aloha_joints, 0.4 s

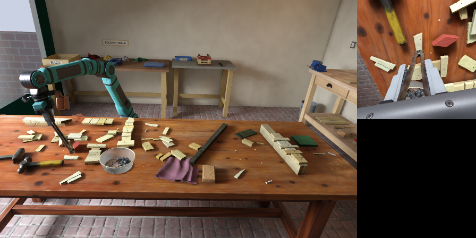R joints 19 24 64 8 96 -115, 843 -239 1008, -2 15 -99, -99 -11 1, 29. Base. Camera 1882 379 1543, -90 3 -44, 2 100 4
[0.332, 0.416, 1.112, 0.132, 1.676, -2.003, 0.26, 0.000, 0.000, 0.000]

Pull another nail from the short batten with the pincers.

[0.181, 0.326, 1.205, -0.119, 1.569, -1.870, 0.00, 0.000, 0.000, 0.000]
